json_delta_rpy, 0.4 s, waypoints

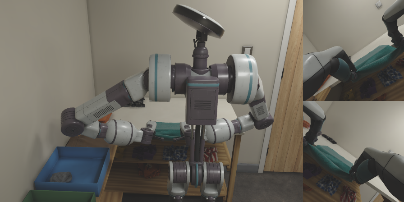R 394 30 841, 58 0 -81, 81 7 58, 0, tips 23 46 154, 30 62 155, 8 60 154. L 394 239 843, 58 -1 -82, -81 6 -58, 0, tips 20 -46 154, 27 -67 155, 6 -64 155. Base. Camera -1253 176 1815, 91 4 -41, 4 -100 0

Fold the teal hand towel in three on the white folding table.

{"right": {"position": {"x": -1.0, "y": -0.2, "z": -3.8}, "rotation": {"roll": 0.1, "pitch": -0.9, "yaw": 0.0}, "thumb": {"thumb_x": 2.8, "thumb_y": 34.2, "thumb_z": -15.0}, "index": {"index_x": -2.1, "index_y": -23.2, "index_z": -10.7}, "middle": {"middle_x": -1.0, "middle_y": -10.2, "middle_z": -6.3}}, "left": {"position": {"x": -0.8, "y": 0.0, "z": -4.4}, "rotation": {"roll": 0.4, "pitch": -1.2, "yaw": -0.1}, "thumb": {"thumb_x": 5.2, "thumb_y": -35.6, "thumb_z": -15.3}, "index": {"index_x": 1.8, "index_y": 24.0, "index_z": -10.9}, "middle": {"middle_x": 1.0, "middle_y": 12.4, "middle_z": -7.0}}}
